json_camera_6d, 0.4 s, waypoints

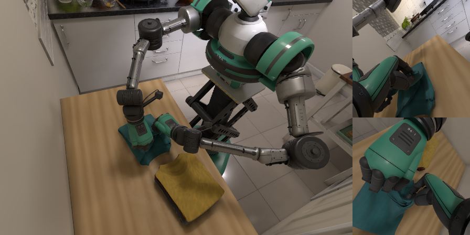R -136 88 718, -30 35 89, 50 85 -16, 0, tips 7 55 117, 19 38 119, 4 62 128, -13 49 122, -27 51 109. L -54 45 765, -33 34 88, 50 85 -14, 0, tips 15 -46 121, 19 -60 126, 3 -55 124, -12 -51 122, -28 -54 109. Base. Camera 1485, 11 -64 -76
{"right": {"position": [-0.136, 0.088, 0.718], "rotation": [0.811, -0.400, 0.427, 0.503, 0.849, -0.162], "gripper": 0.000, "thumb": [0.007, 0.055, 0.117], "index": [0.019, 0.038, 0.119], "middle": [0.004, 0.062, 0.128], "ring": [-0.013, 0.049, 0.122], "little": [-0.027, 0.051, 0.109]}, "left": {"position": [-0.054, 0.045, 0.765], "rotation": [0.800, -0.393, 0.452, 0.500, 0.854, -0.142], "gripper": 0.000, "thumb": [0.015, -0.046, 0.121], "index": [0.019, -0.060, 0.126], "middle": [0.003, -0.055, 0.124], "ring": [-0.012, -0.051, 0.122], "little": [-0.028, -0.054, 0.109]}, "base": [0.000, 0.000, 0.000]}

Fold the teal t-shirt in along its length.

{"right": {"position": [-0.133, 0.102, 0.725], "rotation": [0.812, -0.400, 0.426, 0.492, 0.861, -0.130], "gripper": 0.000, "thumb": [0.019, 0.070, 0.109], "index": [0.019, 0.036, 0.118], "middle": [0.005, 0.046, 0.121], "ring": [-0.013, 0.050, 0.122], "little": [-0.027, 0.051, 0.109]}, "left": {"position": [-0.051, 0.059, 0.771], "rotation": [0.800, -0.393, 0.453, 0.491, 0.863, -0.118], "gripper": 0.000, "thumb": [0.019, -0.068, 0.109], "index": [0.020, -0.039, 0.117], "middle": [0.004, -0.048, 0.121], "ring": [-0.012, -0.051, 0.122], "little": [-0.028, -0.054, 0.109]}, "base": [0.000, 0.000, 0.000]}
